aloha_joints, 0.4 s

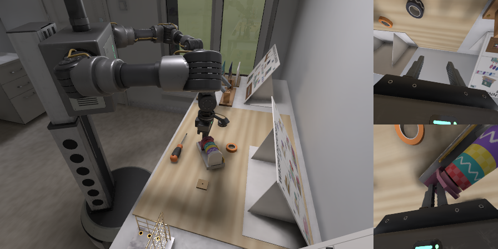R joints 99 26 -122 107 -61 0 -164, 490 -212 45, 0 0 -100, -47 -88 0, 8. L joints 86 28 -95 98 -32 -25 104, 660 30 175, 59 -54 -60, 68 73 0, 57. Torso joints 679. Base. Camera 295 -887 641, 13 80 -59, 98 -18 -2
[1.498, 0.485, -1.657, 1.718, -0.567, -0.433, 1.811, 0.52, 1.730, 0.459, -2.132, 1.866, -1.063, 0.003, -2.858, 0.07, 0.679, 0.000, 0.000, 0.000]

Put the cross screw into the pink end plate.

[1.499, 0.485, -1.656, 1.719, -0.568, -0.433, 1.812, 0.52, 1.689, 0.481, -2.061, 1.866, -1.125, -0.021, -2.266, 0.06, 0.679, 0.000, 0.000, 0.000]
